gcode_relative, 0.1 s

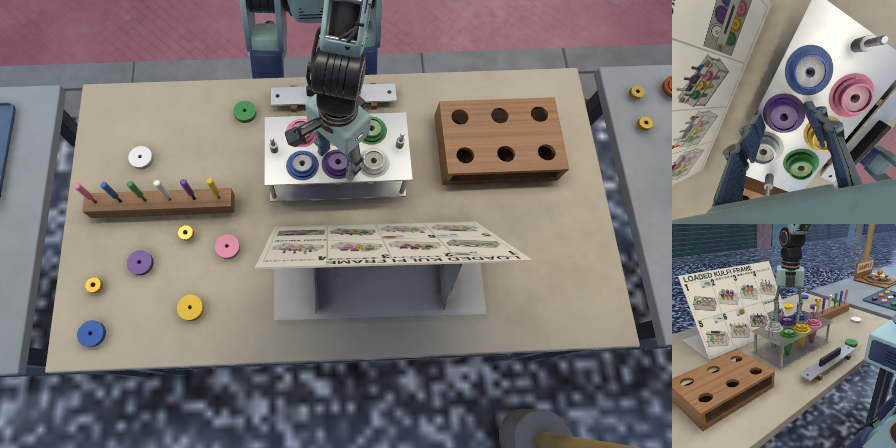R 472 44 122, -1 1 -100, -72 -69 0, 63. Base. Camera 907 18 1022, -32 2 -95, 4 100 1

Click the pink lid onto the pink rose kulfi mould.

G91 G1 X0.7 Y-2.2 Z14.2
